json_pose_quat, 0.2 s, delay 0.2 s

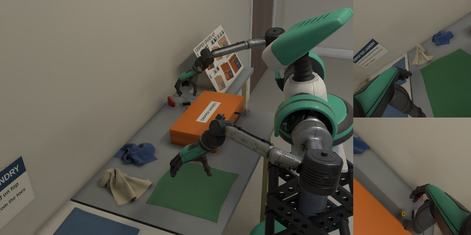R 565 -377 920, -1 -1 -100, 100 -6 -1, 56, tips 15 11 124, 24 82 125, 6 82 125, -10 41 66, -21 39 59. L 412 301 982, 0 0 -100, -100 2 0, 96, tips 15 12 123, 21 -106 124, 4 -106 125, -13 -107 122, -28 -104 102. Base. Camera 183 1346 1838, 21 -83 -51, -98 -21 -6
{"right": {"position": [0.565, -0.377, 0.920], "rotation": [0.000, -0.726, -0.687, 0.005], "gripper": 0.056, "thumb": [0.015, 0.011, 0.124], "index": [0.024, 0.082, 0.125], "middle": [0.006, 0.082, 0.125], "ring": [-0.010, 0.041, 0.066], "little": [-0.021, 0.039, 0.059]}, "left": {"position": [0.412, 0.301, 0.982], "rotation": [0.001, 0.701, -0.713, 0.001], "gripper": 0.096, "thumb": [0.015, 0.012, 0.123], "index": [0.021, -0.106, 0.124], "middle": [0.004, -0.106, 0.125], "ring": [-0.013, -0.107, 0.122], "little": [-0.028, -0.104, 0.102]}, "base": [0.000, 0.000, 0.000]}

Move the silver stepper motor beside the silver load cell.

{"right": {"position": [0.586, -0.451, 0.913], "rotation": [0.002, -0.629, -0.777, 0.002], "gripper": 0.057, "index": [0.024, 0.083, 0.125], "middle": [0.006, 0.083, 0.125], "little": [-0.020, 0.039, 0.058]}, "left": {"position": [0.413, 0.301, 0.982]}}
